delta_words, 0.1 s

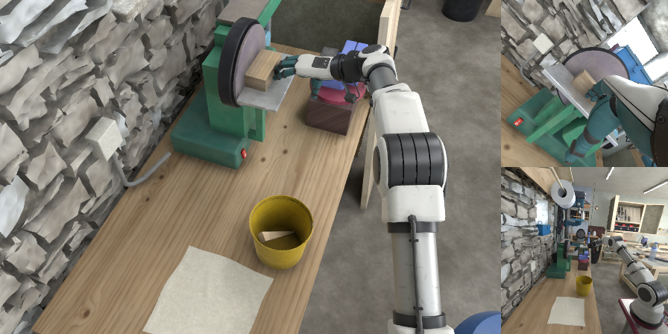R 105 781 881, -31 88 36, -88 -41 24, 96, tips 15 -13 123, 21 106 124, 4 107 125, -12 107 122. Camera 1111, -2 79 61, 100 2 0

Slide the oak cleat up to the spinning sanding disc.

R right 21 up 13 near 15t500500500i500501500m500500500r500500500
